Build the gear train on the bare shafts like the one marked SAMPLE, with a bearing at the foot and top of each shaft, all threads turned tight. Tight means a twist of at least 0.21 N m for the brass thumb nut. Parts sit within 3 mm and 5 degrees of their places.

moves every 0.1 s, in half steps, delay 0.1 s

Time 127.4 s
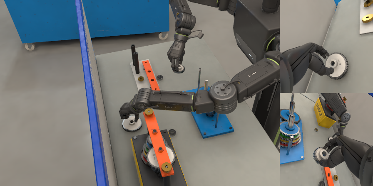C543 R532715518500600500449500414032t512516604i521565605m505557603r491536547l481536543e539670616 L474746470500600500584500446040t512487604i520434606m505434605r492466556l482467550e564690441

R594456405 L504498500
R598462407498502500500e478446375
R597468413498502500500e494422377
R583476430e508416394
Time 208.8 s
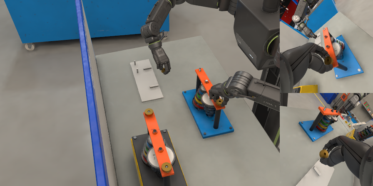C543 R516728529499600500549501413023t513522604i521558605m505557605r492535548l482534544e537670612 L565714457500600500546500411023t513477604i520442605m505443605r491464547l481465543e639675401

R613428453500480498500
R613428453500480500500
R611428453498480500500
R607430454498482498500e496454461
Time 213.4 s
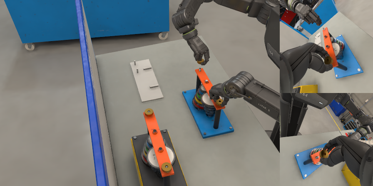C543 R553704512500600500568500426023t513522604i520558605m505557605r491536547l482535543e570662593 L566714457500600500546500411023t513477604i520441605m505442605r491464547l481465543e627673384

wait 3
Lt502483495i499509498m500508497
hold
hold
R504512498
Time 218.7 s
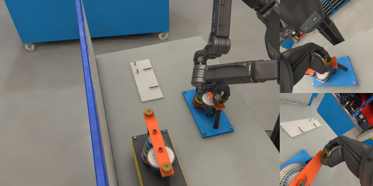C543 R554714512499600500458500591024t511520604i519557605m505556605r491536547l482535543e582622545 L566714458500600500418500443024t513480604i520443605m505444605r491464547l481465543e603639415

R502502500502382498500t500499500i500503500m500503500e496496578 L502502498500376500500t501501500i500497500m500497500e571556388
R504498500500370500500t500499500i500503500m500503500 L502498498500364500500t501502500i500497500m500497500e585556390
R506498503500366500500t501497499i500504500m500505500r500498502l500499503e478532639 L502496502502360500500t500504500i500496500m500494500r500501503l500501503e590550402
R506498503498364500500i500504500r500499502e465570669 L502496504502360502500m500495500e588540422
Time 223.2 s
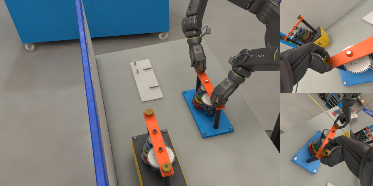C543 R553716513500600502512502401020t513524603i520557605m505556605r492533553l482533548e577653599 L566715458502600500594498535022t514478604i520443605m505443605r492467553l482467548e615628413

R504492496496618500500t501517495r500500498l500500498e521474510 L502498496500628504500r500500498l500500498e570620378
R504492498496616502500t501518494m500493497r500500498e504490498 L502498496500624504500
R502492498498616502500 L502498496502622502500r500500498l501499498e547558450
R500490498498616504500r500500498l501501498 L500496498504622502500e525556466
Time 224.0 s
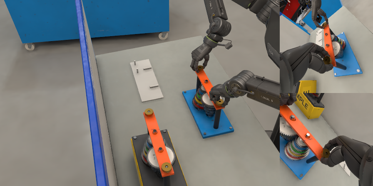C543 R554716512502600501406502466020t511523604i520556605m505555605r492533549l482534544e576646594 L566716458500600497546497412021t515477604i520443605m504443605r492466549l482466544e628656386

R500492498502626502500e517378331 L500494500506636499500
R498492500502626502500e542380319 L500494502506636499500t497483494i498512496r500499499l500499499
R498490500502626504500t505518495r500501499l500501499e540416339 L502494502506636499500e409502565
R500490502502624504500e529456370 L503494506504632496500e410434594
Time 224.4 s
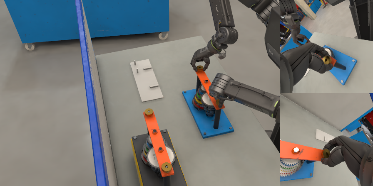C543 R554716512502600500406502535020t510523604i520555605m505555605r492534548l482534544e576629569 L566716457499600498472498404020t514476604i520443605m504443606r492465547l482465543e617663391

R500490502502606502500e522476398 L501492506502614496500e426382615
R502490502500570502500t506519494i499492498r500501499e517484433 L499490506500572498500t499485496i498509498m501511496r499499500e453392594
R502490502e511490465 L500490504500534500500t499484495e478436558
R502490500500514500500 L502490502t498483495i498510497
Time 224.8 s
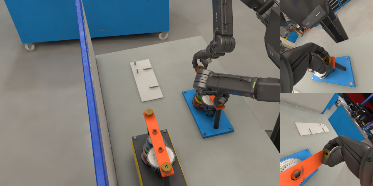C543 R554716512500600500437500578020t510523604i520555605m505556605r492535547l482535543e580623550 L566716458500600500424500435020t513477604i520445605m505445605r491465547l482465543e605650405

hold
hold
hold
R500492500500492500500t505515496i498492498m500493497 L502490504500492498500t499486496i499508498m500508497
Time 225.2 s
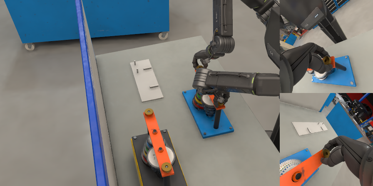C543 R554716512500600500440500580020t511523604i520555605m505556605r492536547l482535543e581623549 L566716457499600500422500437020t512477604i520445605m505445605r491464547l482465543e604647408

R500492502500480500500t502506499i499497499m500497499 L502490504500478498500t500494499i500503499m500503499e507508487
R500490502500446500500t500499500i500501500m500501500 L502492504500442500500t500501500i500499500m500499500e528522457
R500492502500414500500m500501500 L502492504500406500500e553540427
R502494500500390500500t500500499i500502500m500502500 L502494502500380500500t500501500i499499500m500500499e571558411
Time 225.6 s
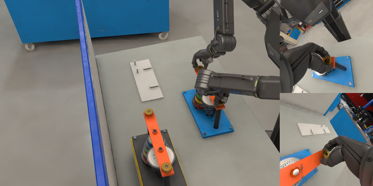C543 R553715512500600500427500568025t511520605i520557605m505558606r492536547l482535543e581622551 L566716458499600500435499424024t512479604i520443605m505442606r491464547l482465543e606648405

R504498500500378500500t500500499i500502500e484528625 L502494502500368500500t500501500i499499500m500499499
R504500500500374500500t499498500i500505500m500504500e462574665 L502496502502364500500t500504499i499497499m500497499
R502500502498374500500t500495500i500506500m500506499r500498502l500499501e457618689 L500496502502364500500t501506500i500494500m500495499r500502502l500501501e581492452
R499500506498378500500t501496500r500498505l500498505e474634682 L500496504504368500500t501505500m500496499r500501505l500502505e570494463
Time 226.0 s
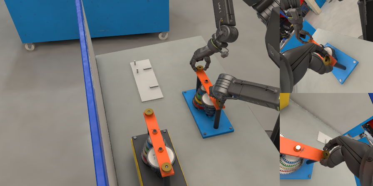C543 R554715511501600501400501506030t511518604i520560605m505561606r492536547l482535543e580625568 L566715457500600498503498400030t512482604i520439605m505438606r491465547l482465543e619653392

R499498506498382502500t501498500m500502499r500499504l500499503e501616655 L502496504504372500500i500497500m500498500r500501504l500501503e552484479
R499498506498386502500r500500503e516598624 L504494504504378502500i500500499l501502503e533472495
R502498504498390502500m500499500r500500502l501499502 L506496505504382502500i500501500m500501500r500500502l501501503e512486499
R500498504498390502500e520562566 L504496504502382502500
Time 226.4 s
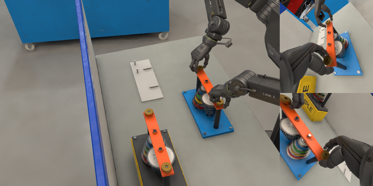C543 R554715512501600501418501442036t512515604i520564605m505564605r492534552l482534546e578644595 L566715457501600498569498428037t513485604i520436605m505436605r491466552l482467547e628650388

R500498502498386500500r500500502l501499502 L498496502502374504500r500500502
R498498500496380500500 L496496502502368504500r500500502l500500501
R498498500496376500500r500500502l500500501 L496494502501364506500l500500501e421464565
R498496498494376499500l500500501 L498496502500364504500r500500502e414428602
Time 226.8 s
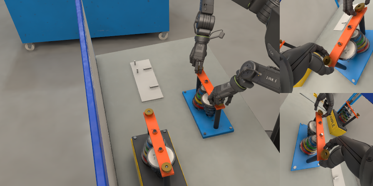C543 R554715512500600503471503404036t512515604i520564605m505563605r492534554l483532548e580652603 L566715458502600500599498490037t513485604i520436605m505436605r491466554l482468549e625648391

R500496498494374499500 L500496502498362502500e418394641
R502498498496372500500l500500501 L500498500496362502500e435376674
R504498498496372500500 L502496498496362502500e453382692
R504498498496372498500e448520416 L500496496496360502500e463418673
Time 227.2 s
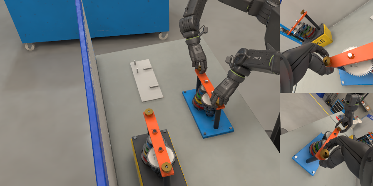C543 R553715512500600502541502409036t512515604i520564605m505563605r492534555l482532550e574661599 L566716458501600501578498562037t513485604i520436605m505436605r491466556l482468550e612634410

R504496496498372498500e453488403 L500494496496360502500e467454648
R504496496498390500500e467454402 L502496498498380502500e471482608
R502496496500430500500 L502496500498422500500
R502496498500466500500 L504498500
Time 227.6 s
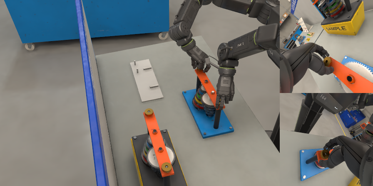C543 R554715512500600500589500455036t512515604i520564605m505563605r492534555l482532550e567660585 L565715458500600500516500599037t513485604i520436605m505436605r491466556l482468550e606623435

hold
Re501492494
hold
hold
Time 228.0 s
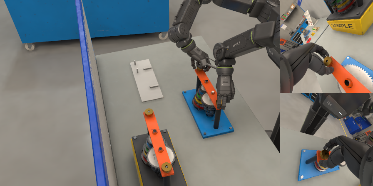C543 R554715512500600500593499463036t512515604i520564605m505563605r492534555l482532550e566657581 L566715458500600500506500600037t513485604i520436605m505436605r491466556l482468550e605623439

hold
R502500498500504500500t500502500i500498500m500498500 L502498498500504500500t500498500i500503500m500502500
R502500498500508500500t500505500i500495500m500496500 L502498498500508500500t500495500i500505500m500505500
R502500500500516500500m500496500 L502498500500514500500i500505500
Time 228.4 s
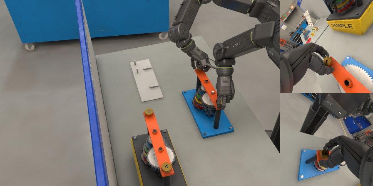C543 R554715512500600500592499462034t512516604i520563605m505562605r492534555l482532550e566656581 L566715458500600500507500600034t513485604i520438605m505437605r491466556l482468550e605623439

R502498500500526500500t500504500i500495500m500496500 L502498500500526500500t500496500i500506500m500505500
R502498500500554502500t500503500i500495500m500496500e518490538 L502498498500558500500t500497500i500505500m500505500
R502498500502586502500t500503500i499500500m500496500e530494563 L502498498500592502500t500497500m500502500
R502498500500610500500t500501500m500501500 L504498500502618500500t500496499i500502499r500500499e536500415
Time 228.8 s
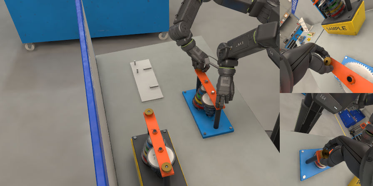C543 R553715512500600500583500444026t512520604i521559606m505558605r492534555l482532550e567656584 L565715458500600500528500596025t513481604i520444606m505443605r491466556l482468550e607622437

R502498500500620500500t501506499i499494499m500497499 L506500501500630500500t499487497i499505498m500504498r500500498l500499498e540522379
R502498500498624500500t502514496i499489497m500492497r500500498l500500498e549484571 L506500501502636500500t499480494i499509497m500508497r500500497l501500498e542564339
R502498498498626500500t502519494i499487497m500489496l501500498e548484563 L504500500502636502500t499481494i499510497l501499498e548604316
R502496498498624500500r500500497l501500498e541486550 L504498498502632502500t499481494i499512497m499510496r500500498l501499498e560632317
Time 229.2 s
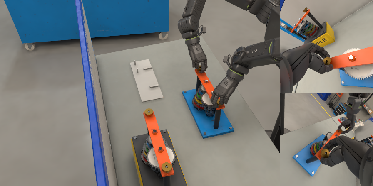C543 R553716513500600502530502404023t512523604i520559605m505558605r492534554l482532549e575653596 L566715458501600500585499552023t514478604i520444605m505443605r491466553l482467548e613624420

R504494496496622502500i498487497m499490497l501500498e533470527 L502498496500630502500r500500498e570634344
R504494496496616502500r500500498l500500498e519480512 L503498494500628504500m500511496r500500498l500500498
R504494496496614502500t503518494r500500498l500500498e504494500 L503498494500626502500i498510497r500500498l500500498e565588416
R502494496496616502500r500500498l500500498 L503498494502624502500
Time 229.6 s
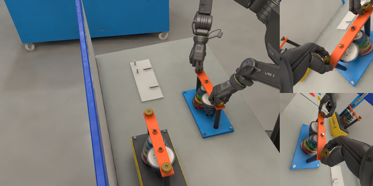C543 R554716513500600502462502407022t511523604i521557606m505557605r492534551l483532546e581650602 L566715458502600499598498480022t514478604i521445605m505443605r491466551l482466546e623644394

R500494496496618502500 L500498496504626502500r500500498l500500498e526570460
R500494496498622504500r499500498l500501498 L498498496504628502500
R500494496498624504500e463458408 L498498496504630502500
R500494496500626504500e470428378 L498498496504634500500r500499498l500499499
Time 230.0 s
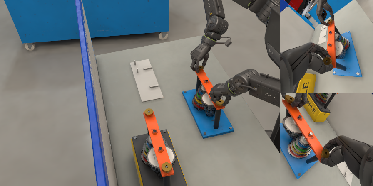C543 R554716513502600501413502451022t511523604i520557606m505557605r492534549l482533544e578648598 L566715458501600497561497421022t514478604i521445605m505443605r492466549l482466544e628655386

R498494496500626502500r500501499l500501499e491396348 L498498498506636501500
R498494496502626502500e517378327 L500498498506638499500
R498494498504626502500e540382319 L500498498506636499500e413524552
R498494500504626504500t506519494r500501499l500501500e536420341 L500498500504634498500e411494568
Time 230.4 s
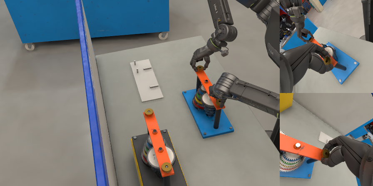C543 R554716512502600499402502519021t510523604i520557606m505557605r492534548l482534543e575634576 L566715458500600498489498401022t515478604i521445605m505443605r492465547l482465543e620663389

R498494500504622502500e527458370 L500498504504632498500e412422598
R500494500502602502500e522478400 L500498504502610498500e431378614
R500494500502566502500 L498496502500570498500e457396590
Rt508520494r500501499
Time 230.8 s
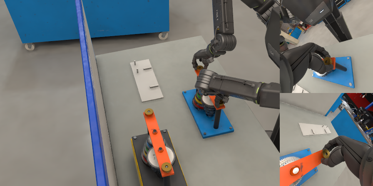C543 R554716512500600500433501574022t509522604i520556606m505557605r492535547l482535543e580624553 L566715458500600501427500431022t515479604i521446605m505444605r492465547l482465543e606654402

hold
hold
Lt497481494r500499499
Rt505516495i498491497m500493497 Lt498485496i498508498m500508498r500499500
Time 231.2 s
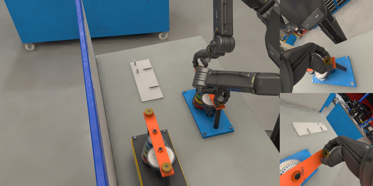C543 R554715512500600500439500580022t511522604i520557606m505557605r492536547l482535543e581623549 L566715458500600500422500438022t515478604i521445605m505443605r492465547l482465543e604647408

R500494500500494500500t502506499i499497499m500497499 L500496502500492500500t499494499i499503499m500503499
R500496500500482500500t500499500i500501500m500501500 L500496502500480500500t501500500i500499500m500500499r500501500
R500496500500450500500t500499500m500501500 L500498502500446500500t501501500m500499500r500501500e528518459
R500496500500416498500t500499500i500502500m500502500 L500498502500410500500t501502500i500499500m500499500e551540427
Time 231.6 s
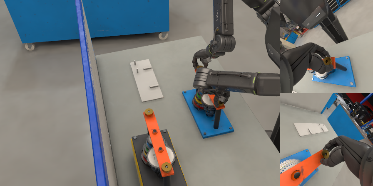C543 R554715512499600500435500576026t510520604i520558606m504558606r492536547l482535543e581623550 L566715458500600500426500433025t514479604i521443606m506441605r492465547l482465543e605647407

R502498500500392498500t500499500i500502500m500502500 L502498502500382500500t500503500i500499500m500499500e571556409
R504498500500380500500t500496500i500506500m500505500r500500501l500500501e486524617 L502498500500368500500t500505500i500495500m500496500r500500501l500500501e585546414
R506500501500376500500t501495500r500499503e466570657 L502498500502364500500t499504500i499493499m500495499r500500503l500500502
R504500502500374500500t502497500m501503500r500497504l500498504e462614683 L502496504502362500500t498503500i498494499r500501503l500501502e582494448
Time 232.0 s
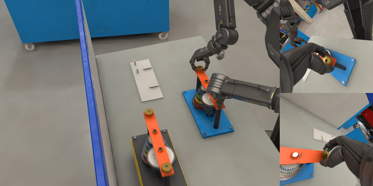C543 R554715511501600500403501526033t511516604i520562606m504562606r492536547l482535543e581622561 L566715457500600498481498402032t515483604i522439606m506438606r492465548l482465543e614653395

R501500506498378502500r500499505l500499503e476628679 L501496506504366500500i499498500m500499500r500501505l501502505e572488463
R499498508498382502500l501498503e499616655 L501496506504372502500l500501503e554478479
R499498506498386502500t500501500r500500502l501499503e516596624 L504494504504378502500m500501500r500500503l500500503e535466495
R500498504498390502500i500499500r500500502e521576594 L506496505504384502500i500501500r500500502e514482499
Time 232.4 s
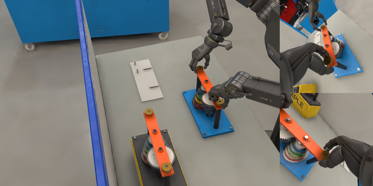C543 R554715512501600501409502458037t513514604i520564606m505563606r492534552l482533547e577639589 L565715457501600498555498416037t513485604i520436605m506436605r492467553l482467548e627652388

R500500504498390502500 L504496502502382502500e491496505
R498500502498386502500r500500502l500500501e511558549 L500496502502376502500r500500501l501500502
R498498502498380502500 L496494502502368504500
R498498502496376500500 L494496501501364506500r500500501e421460569
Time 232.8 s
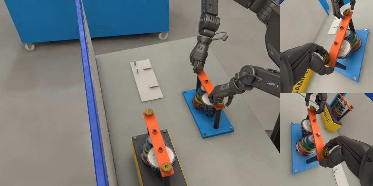C543 R554715512500600502453502412036t512515604i520563606m505563606r492534555l482532549e580650602 L567715458502600499595498469037t513485604i520436605m506436605r492467555l482467550e627649389

R498498500496374500500 L496496504500362504500e411426604
R500496500496374500500 L498496502498362504500e418392641
R502496498496372500500 L500496500496362502500e433376672
R504496498496372498500 L502496496496362502500e453380692
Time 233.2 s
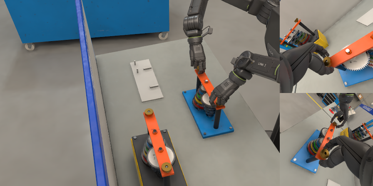C543 R553715512499600502522502402036t512515604i520563606m505564606r492534555l482532550e576659602 L566715458501600502590498544036t513485604i520436605m506436605r492467556l482467550e615639402

R504498498496372498500e448520418 L502496496496360502500e463414675
R504498496496372498500e453492405 L502494496496360502500e467452650
R504498496498388500500e466452400 L502496498498378502500e471480614
R503496494500426500500 L502496500498418500500
